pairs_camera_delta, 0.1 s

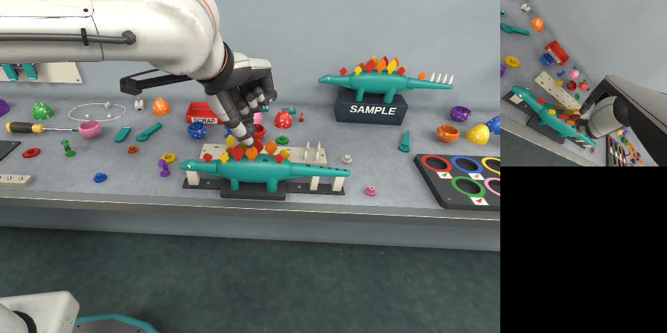R -3 -69 592, 33 70 64, 11 -70 71, 3, tips 21 49 177, 22 85 178, 9 62 100, -14 59 87, -31 56 80. Base. Camera 491, 1 -76 -65

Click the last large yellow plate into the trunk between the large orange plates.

position x=-15 y=-27 z=+30 rotation rx=+0.4 ry=+0.2 rz=-0.2 grip=-1 thumb thumb_x=+0 thumb_y=+0 thumb_z=+0 index index_x=+0 index_y=-1 index_z=+0 middle middle_x=+0 middle_y=+0 middle_z=+3 ring ring_x=+0 ring_y=+0 ring_z=+2 little little_x=+1 little_y=+0 little_z=+2 | base forward=+0 left=+0 turn_left=+0.0
